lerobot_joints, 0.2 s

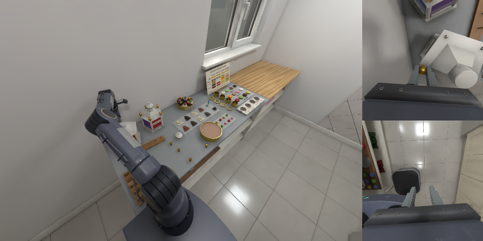R joints -27 -10 -30 118 -27 72 6, 300 -308 314, 0 0 -100, 0 -100 0, 35. L joints 99 51 44 40 -40 76 -85, 110 819 155, 0 4 -100, -22 -97 -3, 18. Torso joints 561. Base. Head 47 46. Camera 25 61 796, 47 51 -72, 74 -68 0
{"right_j1.pos": -26.6, "right_j2.pos": -10.3, "right_j3.pos": -29.7, "right_j4.pos": 118.4, "right_j5.pos": -26.6, "right_j6.pos": 71.6, "right_j7.pos": 6.0, "right_grip.pos": 32, "left_j1.pos": 99.2, "left_j2.pos": 51.1, "left_j3.pos": 44.0, "left_j4.pos": 39.5, "left_j5.pos": -39.8, "left_j6.pos": 76.3, "left_j7.pos": -85.1, "left_grip.pos": 16, "t1.pos": 561.4, "forward.pos": 0.0, "left.pos": 0.0, "turn_left.pos": 0.0, "pan.pos": 47.3, "tilt.pos": 46.0}

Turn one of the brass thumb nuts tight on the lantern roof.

{"right_j1.pos": -26.6, "right_j2.pos": -10.3, "right_j3.pos": -29.7, "right_j4.pos": 118.4, "right_j5.pos": -26.6, "right_j6.pos": 71.6, "right_j7.pos": 6.0, "right_grip.pos": 32, "left_j1.pos": 99.1, "left_j2.pos": 50.8, "left_j3.pos": 43.9, "left_j4.pos": 40.1, "left_j5.pos": -39.9, "left_j6.pos": 75.8, "left_j7.pos": -84.8, "left_grip.pos": 30, "t1.pos": 561.4, "forward.pos": -0.2, "left.pos": 0.0, "turn_left.pos": 0.0, "pan.pos": 47.2, "tilt.pos": 46.0}
